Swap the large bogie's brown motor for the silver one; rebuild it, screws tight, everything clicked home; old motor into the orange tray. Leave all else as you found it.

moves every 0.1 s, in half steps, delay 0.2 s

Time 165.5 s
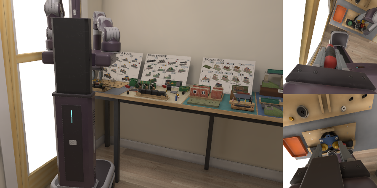C515 R411606768500600498593499462056e421481749 L349536743500600500597500477030e356433690

R549500590
R544524582503500499500
R535548564
R520560535
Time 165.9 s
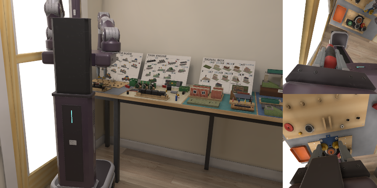C515 R419603784500600497593499462056e429484753 L349536743500600500597500477030e356433690

R508558511
R500542500
R499524497
R499510497
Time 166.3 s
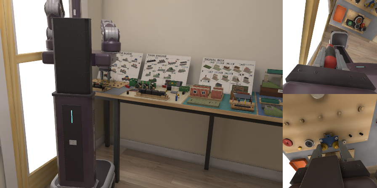C515 R424614793500600498593499462056e433497758 L349536743500600500597500477030e356433690

hold
hold
hold
hold
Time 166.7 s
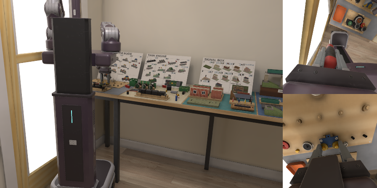C515 R424618793500600499593499462056e432500758 L349536742500600500597500477030e356433690

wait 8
R501500498500500500512
hold
hold
hold
R501494498
R501482498
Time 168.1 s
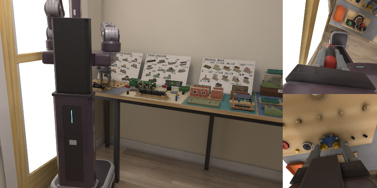C515 R424618793500600498593499462068e432501758 L349536742500600500597500477030e356433690

R500464496500500500460
R493442483500500500460
R484430465500500500460
R471450438500500500486
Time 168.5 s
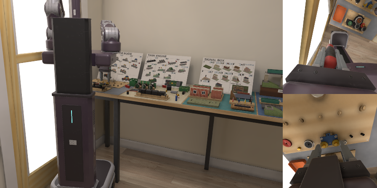C515 R424613792500600499593499462047e432497758 L349536743500600500597500477030e356433690

R458480414
R452496404
R454500410497500501500
R467506432
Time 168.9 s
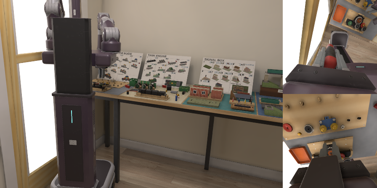C515 R417605778500600499593499462018e428484753 L349536742500600500597500477030e356433690

R483510458
R493508479
hold
hold
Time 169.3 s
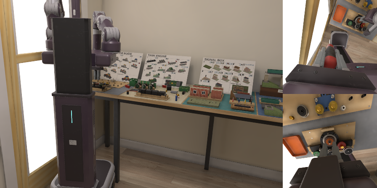C515 R411606766500600498593499462018e420482749 L349536742500600500597500477030e356433690

hold
R501510498
R501524498502500501500
R501532498
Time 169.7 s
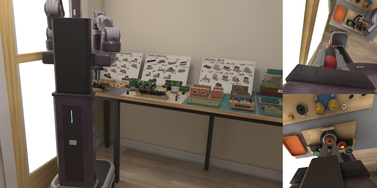C515 R411606766500600498593499463018e420482748 L349536742500600500597500477030e356433690

R501528498
R501516498
R501504498
hold
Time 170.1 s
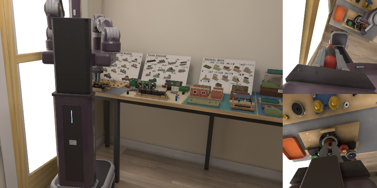C515 R411613766500600499593500462018e419487750 L349536743500600500597500477030e356433690

R502498496500500500482
hold
hold
hold
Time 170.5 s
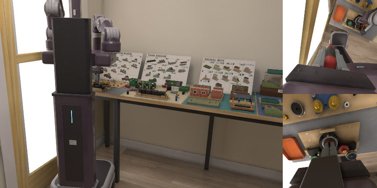C515 R411613766500600499593500462004e419488750 L349536742500600500597500477030e356433690

hold
R501488498
R501478498
R501462498
R501450498
R501450498
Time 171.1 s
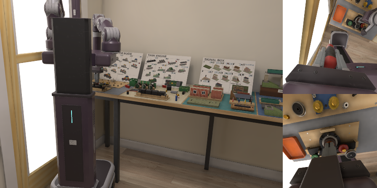C515 R411611766500600499593500462004e419486750 L349536743500600500597500477030e356433690

R501462498
R503478499
hold
hold
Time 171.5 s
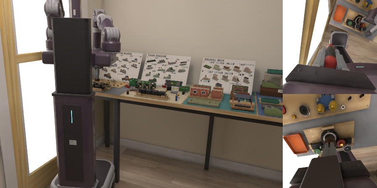C515 R411602766500600499593500463004e420478747 L349536742500600500597500477030e356433690

hold
R488498501502490501500
R471498508502478501500
R448498519500460500500
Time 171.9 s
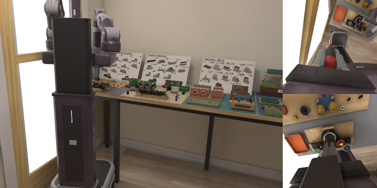C515 R411601766500600499593500463004e421477747 L349536743500600500597500477030e356433690

R428498527500442500500
R414496533502432501500
R409496535502428501500
R406498536502428501500
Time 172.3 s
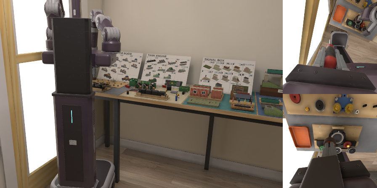C515 R401601770500600499599500489004e415480745 L349536742500600500597500477030e356433690

R410502533502428501500
R423516528502438501500
R442532522502452501500
R469540513501472503500
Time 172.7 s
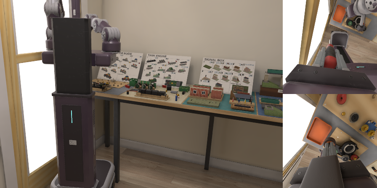C515 R381601778501600499591500541004e406489744 L349536743500600500597500477030e356433690

R488532505
R500518500
hold
hold
